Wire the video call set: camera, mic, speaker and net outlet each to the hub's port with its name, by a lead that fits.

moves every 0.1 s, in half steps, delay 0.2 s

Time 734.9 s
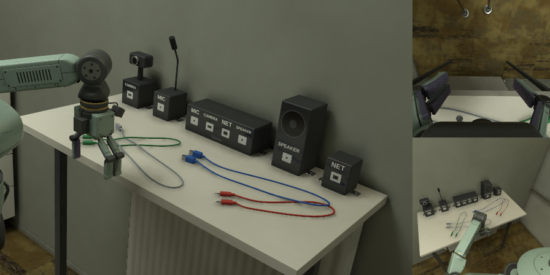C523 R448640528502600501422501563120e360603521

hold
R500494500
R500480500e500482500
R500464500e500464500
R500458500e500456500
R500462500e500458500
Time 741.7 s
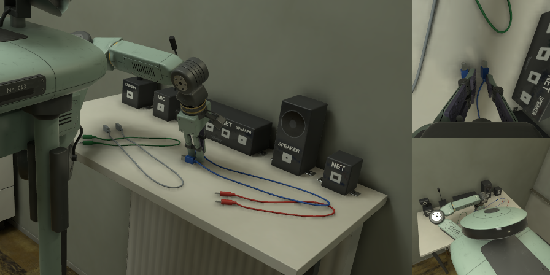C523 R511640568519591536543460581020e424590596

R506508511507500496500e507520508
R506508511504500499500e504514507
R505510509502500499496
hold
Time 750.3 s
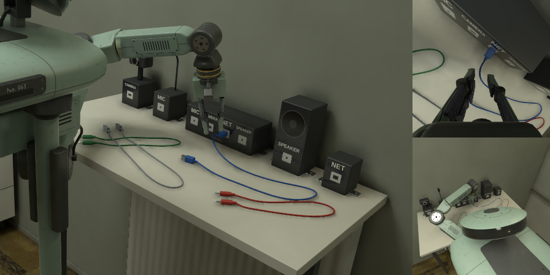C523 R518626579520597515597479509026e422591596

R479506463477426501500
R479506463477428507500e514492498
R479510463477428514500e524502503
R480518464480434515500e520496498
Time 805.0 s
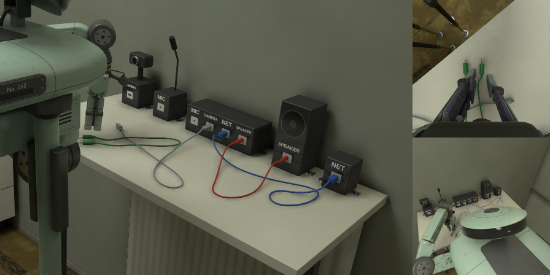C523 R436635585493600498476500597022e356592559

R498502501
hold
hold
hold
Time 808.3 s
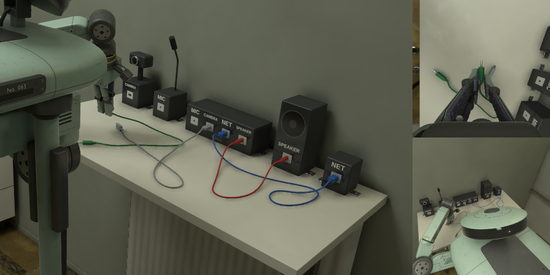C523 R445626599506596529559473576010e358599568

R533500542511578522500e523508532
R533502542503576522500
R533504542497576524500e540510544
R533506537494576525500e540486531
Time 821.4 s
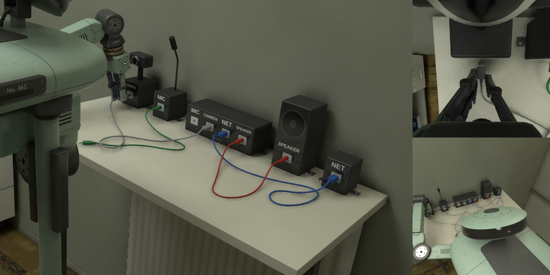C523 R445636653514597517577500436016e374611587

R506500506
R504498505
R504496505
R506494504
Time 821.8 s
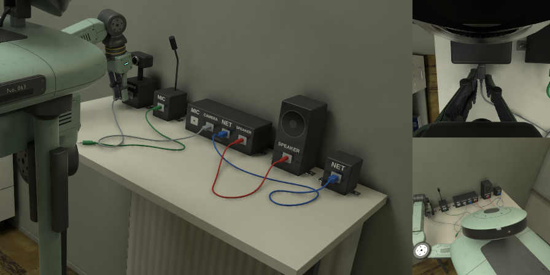C523 R445636654514598517577500437016e375611588

R506490504
R509490508
R512490511
R513492515503502497500
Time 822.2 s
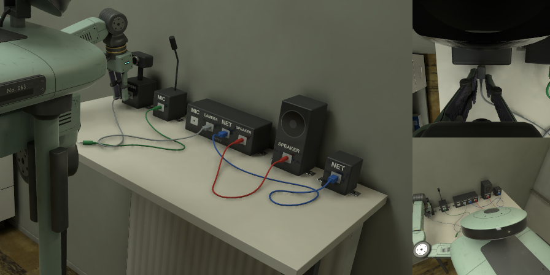C523 R445635655513598516577500437016e376610588

R515494514
R512496511
hold
hold
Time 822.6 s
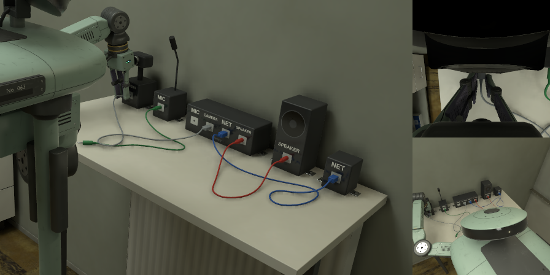C523 R446634656513598515577500436016e378609589

R506498504
R502500499
R499500498
R499498498
R499498498
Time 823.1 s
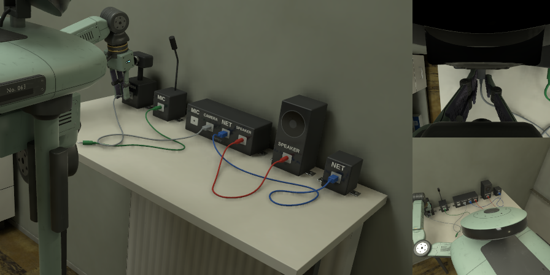C523 R446634656514598517577500437016e376610589

hold
hold
R499498498500500500510
hold
hold
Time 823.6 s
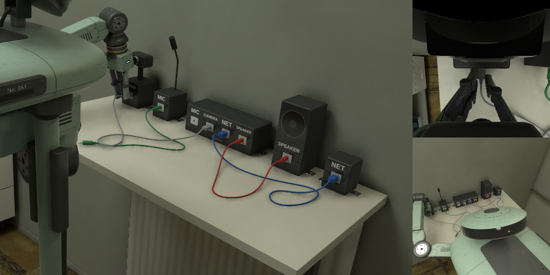C523 R446634656514597517577500436016e376610588

hold
R497492499
R496476493
R491464473502492499496
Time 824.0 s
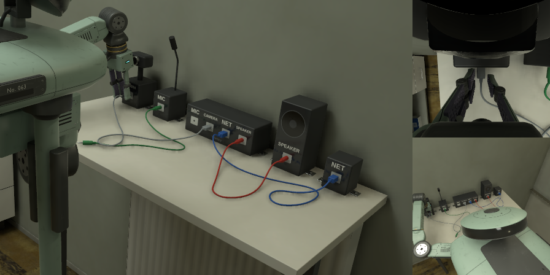C523 R446634655514597517577500436026e376609588

R489460447504478501500
R487468428506460500500
R490484425509442495500
R493494427511430490500
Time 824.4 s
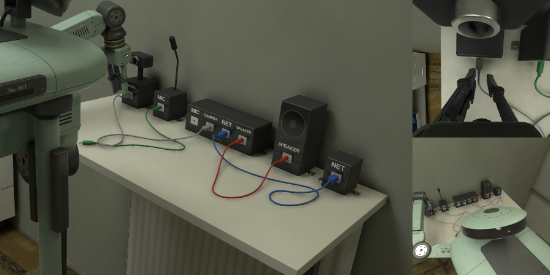C523 R444626648512597521584502445022e371605583

R494500430511426484500
R495500432508428479500
R495500432501428477500
R496502430496426474500
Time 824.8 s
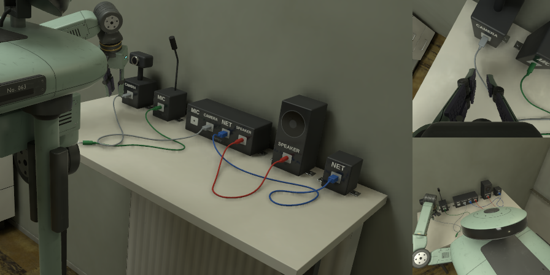C523 R442625632506594535600496494022e362601573

R494502430493428473500
R494500430493428471500
R496500430493428471500
R496502430489430474500
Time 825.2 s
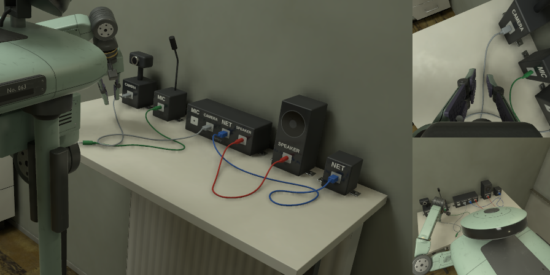C523 R441625617505593536586477547022e357597564

R496502430486428475500
R494502430479426480500e496484482
R495504432472428486500e505492503
R495508432467430494500e513492515
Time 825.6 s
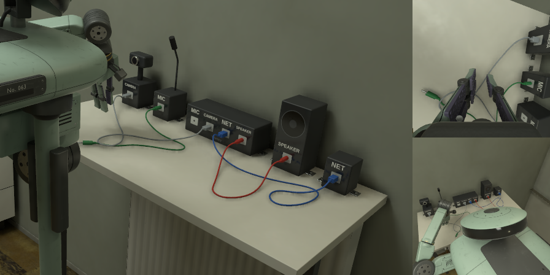C523 R440626602505595532544469584022e354592557

R494512430465432501500e517492520
R495518428466442507500e515496520
R495526432475458508500e506498506
R495530445483474506500
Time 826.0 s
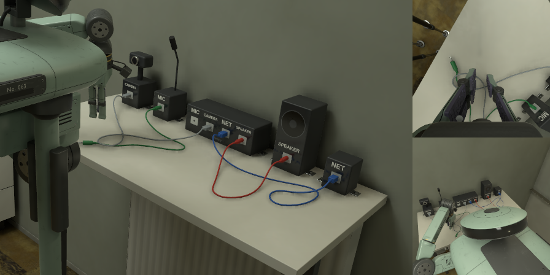C523 R439628586497599510494490599022e356591560

R496528463490488503500
R500522481
R499514492
R499508498
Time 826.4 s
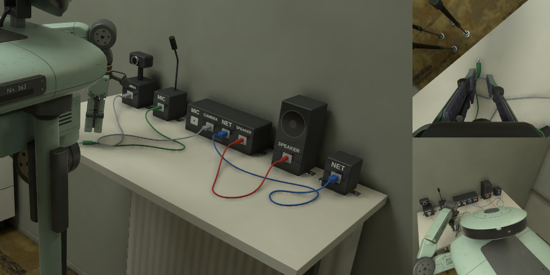C523 R438634576492600499478500598022e356591559

hold
R500502500
hold
hold
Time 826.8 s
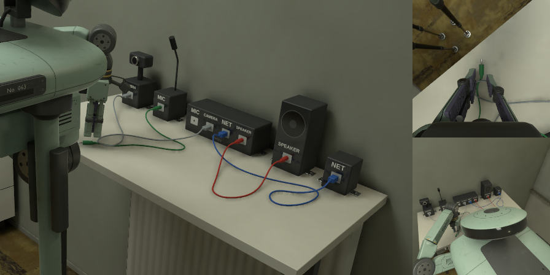C523 R438635575492600498478500598022e356592559

hold
R493510498
R487520498
R487524498
R489524497
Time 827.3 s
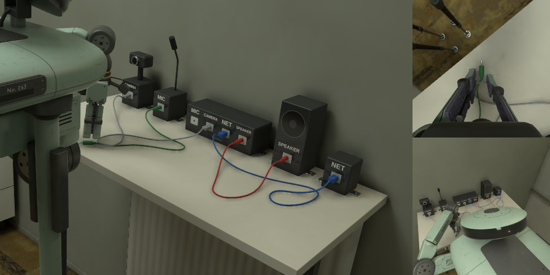C523 R436637575492600498478500598022e354594558

R493522498
R498518501
R504510501
R509504501
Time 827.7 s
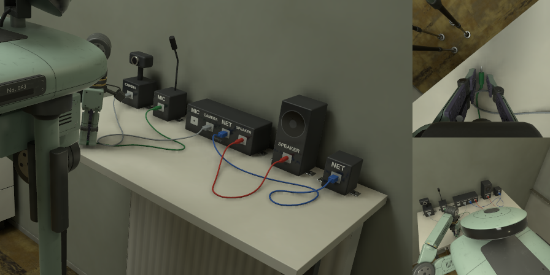C523 R435642575492600498478500598022e352596558

R511502503
R514502504
R511502503
R507502502502500499478
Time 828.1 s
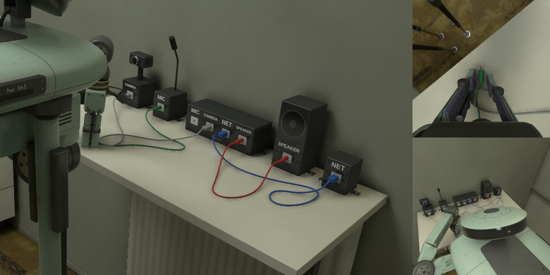C523 R437642575492600498478500598022e354595560

hold
R503502501500500500500
hold
hold
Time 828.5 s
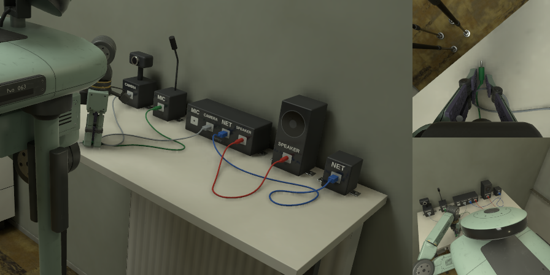C523 R438643576492600498479500598012e355595560

hold
hold
hold
hold
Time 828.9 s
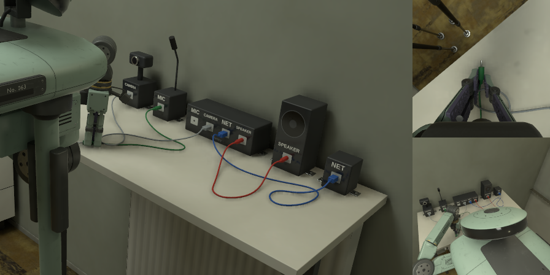C523 R438643576492600498479500598010e355595560

hold
R503486489
R506470473502502499500
R511450456504508499500
